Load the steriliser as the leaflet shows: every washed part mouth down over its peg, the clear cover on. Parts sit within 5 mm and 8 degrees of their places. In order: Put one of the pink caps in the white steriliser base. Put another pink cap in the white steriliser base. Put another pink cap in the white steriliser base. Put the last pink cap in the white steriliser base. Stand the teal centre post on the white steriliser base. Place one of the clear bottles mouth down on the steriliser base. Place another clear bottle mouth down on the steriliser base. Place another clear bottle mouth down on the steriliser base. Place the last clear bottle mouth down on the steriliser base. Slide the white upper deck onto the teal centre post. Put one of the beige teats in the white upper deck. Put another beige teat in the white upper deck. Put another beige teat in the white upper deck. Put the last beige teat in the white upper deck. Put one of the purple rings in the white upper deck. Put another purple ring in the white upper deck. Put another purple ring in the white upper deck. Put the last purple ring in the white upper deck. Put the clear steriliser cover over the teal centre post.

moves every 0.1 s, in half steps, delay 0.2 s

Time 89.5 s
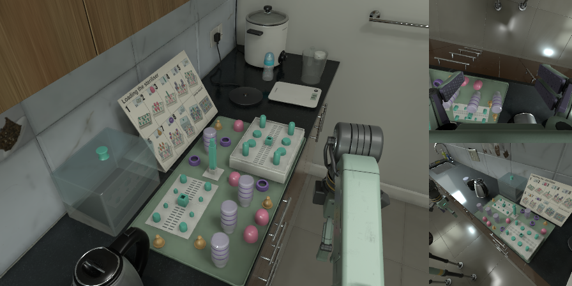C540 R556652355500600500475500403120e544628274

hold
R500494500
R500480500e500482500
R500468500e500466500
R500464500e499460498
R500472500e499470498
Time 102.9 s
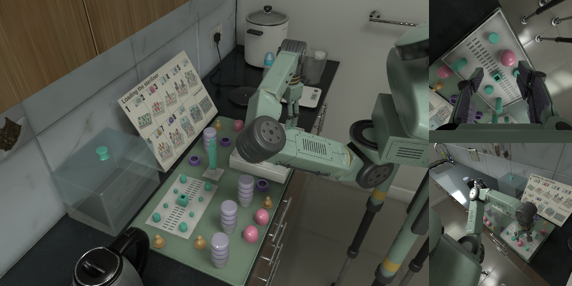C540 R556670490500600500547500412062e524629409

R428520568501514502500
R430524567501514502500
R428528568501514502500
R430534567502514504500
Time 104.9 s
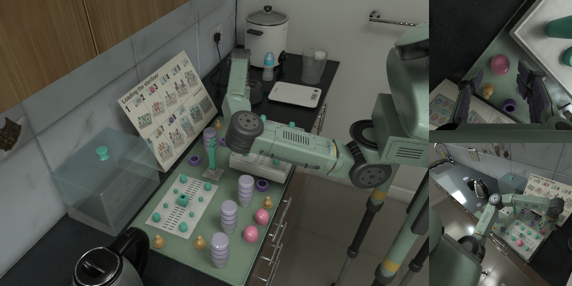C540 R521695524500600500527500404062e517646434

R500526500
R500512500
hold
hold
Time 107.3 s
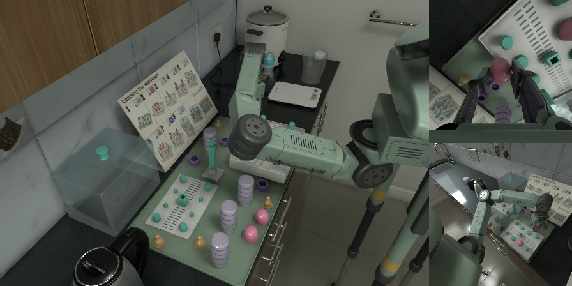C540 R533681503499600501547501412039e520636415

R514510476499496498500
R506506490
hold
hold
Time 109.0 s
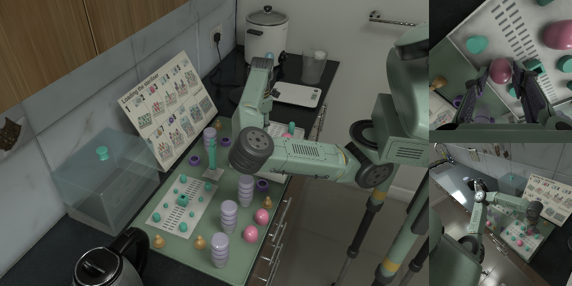C540 R536689497500600500551500414054e520639408

hold
R500496500
R500480500
R498458496
R499434485
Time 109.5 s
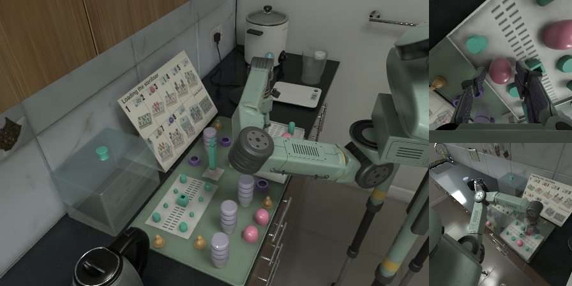C540 R536688497500600500551500414054e520639409

R498422467
R498426442
R496438420
R495456407
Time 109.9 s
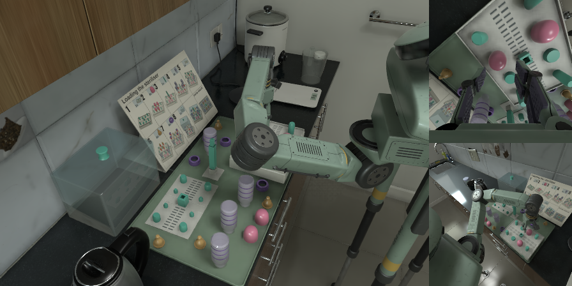C540 R536674492500600501551501414054e524633402

R496468400
R495476394e546502405
R495482394e561492401
R496486395e571490405
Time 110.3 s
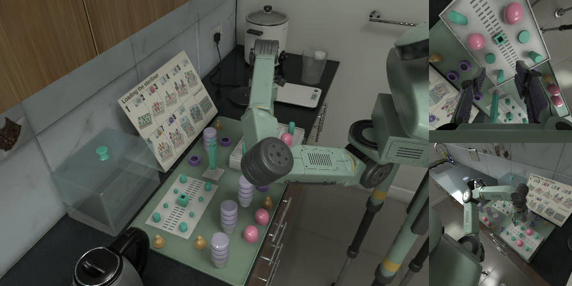C540 R535664471499600501551501414054e531634383

R496486395e580490409
R494486396e590488415
R494488392497498499500e601486418
R495490394e600494428
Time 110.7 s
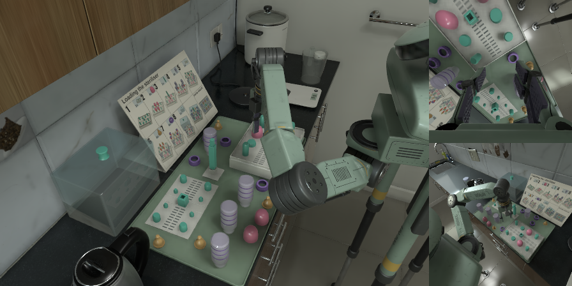C540 R534661449499600501551501414054e548632362

R496490395e601496439
R496494400e600494450
R494502405e594498459
R495526423e585500468
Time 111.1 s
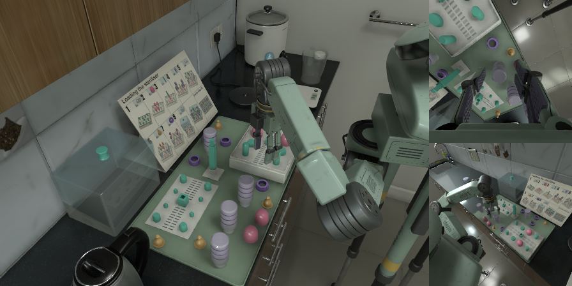C540 R533659426500600501552501414054e570631348

R496552441e565514474
R497578461e537536476
R498594476e533532480
R501600488e532516487
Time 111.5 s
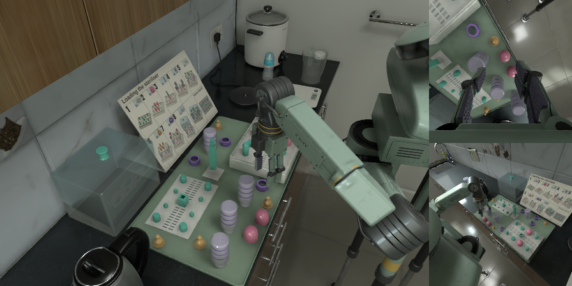C540 R532666411500600500552500414054e584635342

R502590495e519518490
R502572499e508526489
R500550500e500520496
R500524500
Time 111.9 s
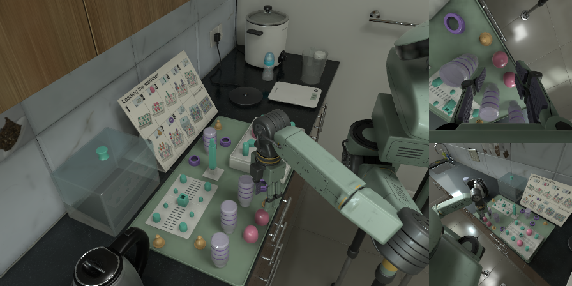C540 R532687408500600500551500414054e588640339

R500506500
hold
hold
R498512501500500500507
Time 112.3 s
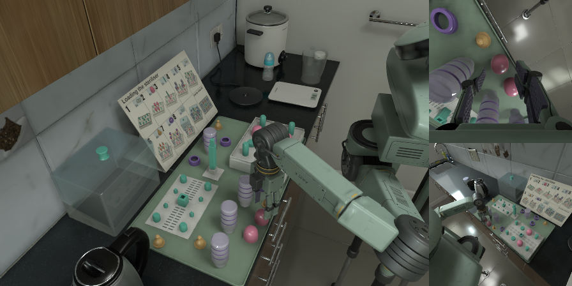C540 R532691408500600500552500414054e589642339

R498524501
R498536501
R500538500
R500534500
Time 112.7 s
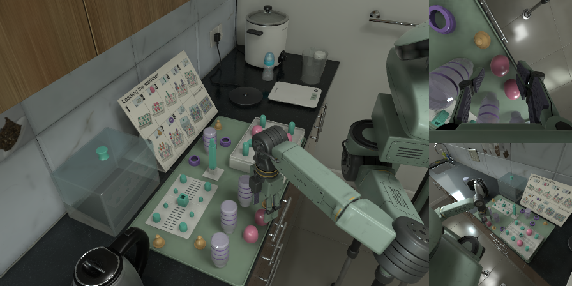C540 R531696408500600500552500414061e588644338

R500524500
R500512500
hold
hold
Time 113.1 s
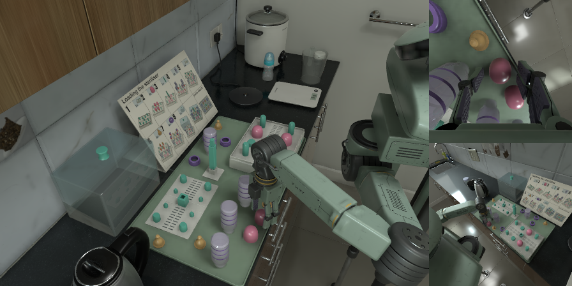C540 R531702408500600500552500414061e588646338

R500500500500500500473
hold
hold
hold
hold
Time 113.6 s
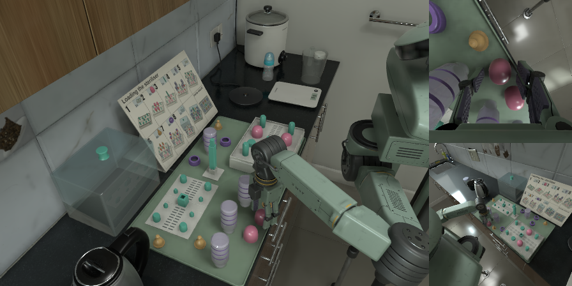C540 R531702408500600500552500414054e588646338

hold
hold
hold
R500496500
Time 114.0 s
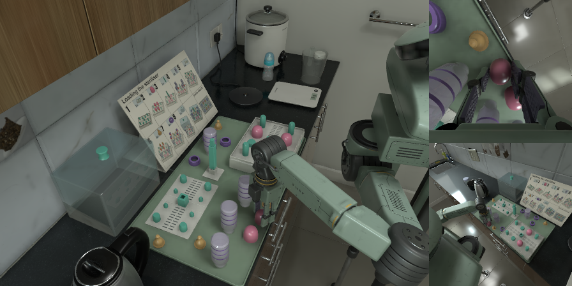C540 R531702408500600500552500414039e588646338

R500480500
R500458500
R502430504
R504412507
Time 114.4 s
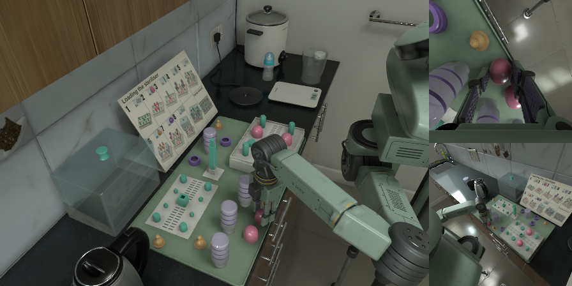C540 R531697408500600500552500414039e588644338

R509406516500502500500e496450518
R512410527e491448521
R521428543501504497500e483450523
R527454558501504497500e471462522
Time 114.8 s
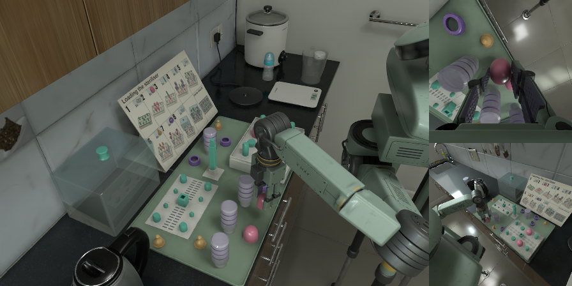C540 R533680411499600500551500414039e587634341

R524478578500504500500e438484524
R518494593500506500500e413490533
R508500603502506499500e393494546
R497500604502506499500e394486560
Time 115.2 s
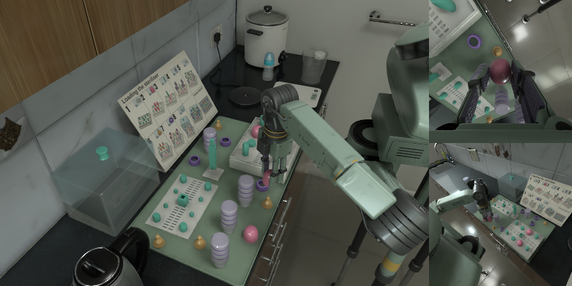C540 R538671425499600499549500413039e575629348

R489502601502506499500e392492570
R484502606502506499500e397492578
R481502608503506501500e397504587
R479502604501504502500e409506592
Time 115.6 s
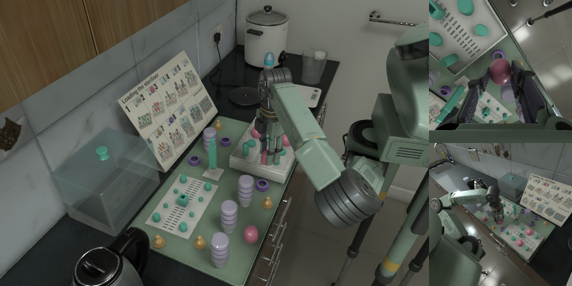C540 R537671447501600499545499410039e552626363

R478508603501504502500e412518598
R478516603503504501500e427514596
R481530592503504501500e448508580
R484540572501504502500
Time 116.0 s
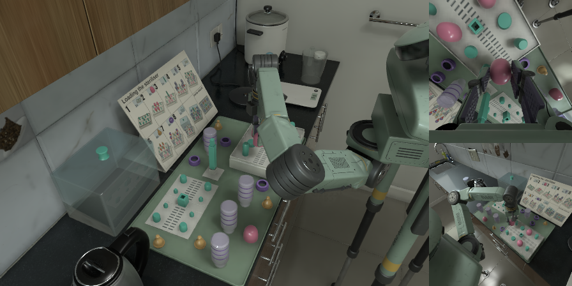C540 R533672470501600499541499409039e534628384

R490544544
R495540521
R497524506
R499508503
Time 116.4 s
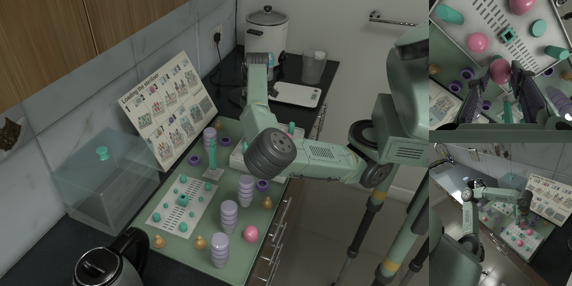C540 R530680483500600499540499408039e528630394

hold
hold
R497514499
R497528499
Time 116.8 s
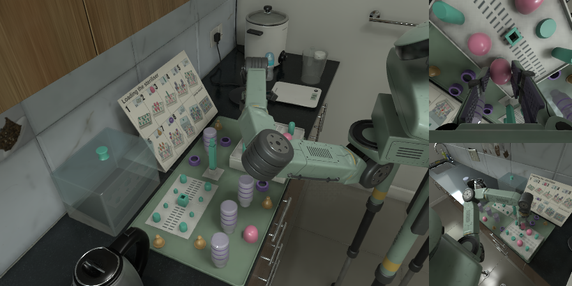C540 R530683483500600500540500408039e528630394

R500532500
R501526502
R500516500
hold
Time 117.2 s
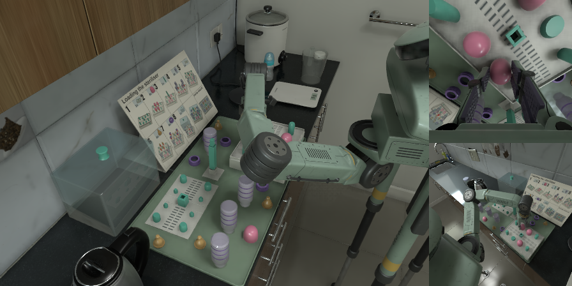C540 R530688484500600500540500408039e527633394

R500500500
hold
R500500500500500500523
hold
